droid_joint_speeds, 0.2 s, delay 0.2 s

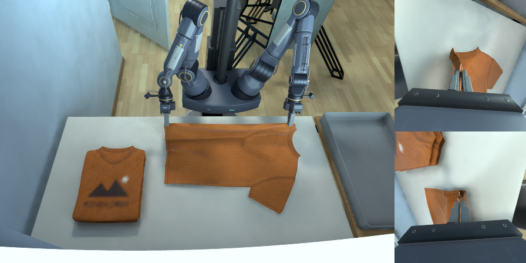R joints -79 26 -114 139 -117 -26 3, 353 -306 96, 51 1 -86, -86 0 -51, 3. L joints -19 -10 -40 138 -40 17 -83, 352 322 96, 51 0 -86, 86 0 51, 6. Torso joints 418. Base. Camera 1074 -209 1132, -54 4 -84, 3 100 3

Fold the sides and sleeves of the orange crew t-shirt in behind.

[0.09, -0.32, 0.08, 0.18, -0.06, 0.34, -0.16, 1.00, 0.18, 0.09, -0.07, 0.20, -0.16, -0.21, 0.03, 0.93, -0.003, 0.000, 0.000, 0.00]
